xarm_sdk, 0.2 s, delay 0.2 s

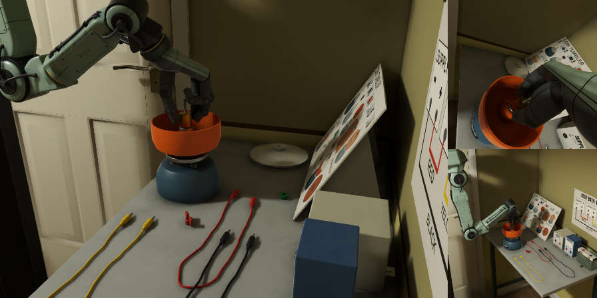R 486 88 190, 1 -1 -100, 59 81 0, 30, tips 19 32 149, 31 80 150, 8 81 150, -13 48 79. Base. Camera 900 -730 485, -34 86 -38, 93 36 -1
arm.set_servo_cartesian([486.4, 88.2, 189.7, -179.9, 0.6, 144.0])
arm.set_gripper_position(221)
arm.move_thumb(19.5, 31.5, 148.7)
arm.move_index(30.7, 80.4, 150.4)
arm.move_middle(8.5, 80.6, 149.9)
arm.move_ring(-13.2, 48.4, 79.4)
base.move(0.0, 0.0, 0.0)

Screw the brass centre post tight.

arm.set_servo_cartesian([486.8, 87.9, 190.2, -180.1, 0.1, 168.1])
arm.set_gripper_position(141)
arm.move_thumb(19.7, 33.1, 148.0)
arm.move_index(30.7, 71.6, 150.5)
arm.move_middle(8.5, 72.0, 150.0)
arm.move_ring(-13.2, 48.5, 79.2)
base.move(0.1, 0.0, 0.0)
